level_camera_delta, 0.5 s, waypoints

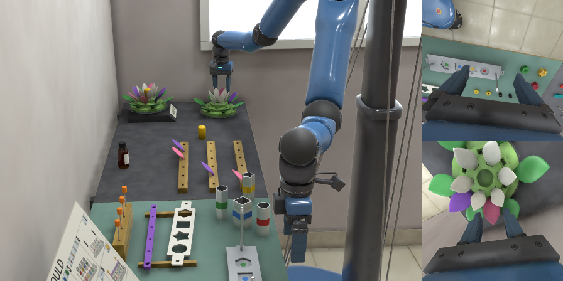R 35 823 2435, 1 100 4, -98 1 22, 45. L 166 700 1052, 0 100 0, 2 0 -100, 94. Base. Camera 1729, -1 40 92, 100 1 0

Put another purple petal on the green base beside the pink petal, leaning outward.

R481431443498474500504 L500500500 B500500500
